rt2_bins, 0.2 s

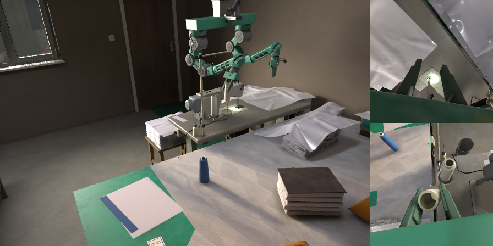R 445 -285 1084, 10 -56 -83, -99 -17 0, 34. L 346 287 1068, 0 0 -100, 52 -85 0, 44. Base. Camera 2035 -1434 1727, -81 41 -41, 47 88 -6

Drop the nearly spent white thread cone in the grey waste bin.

0 128 128 135 128 128 128 184 128 128 128 128 128 128 148 128 128 128
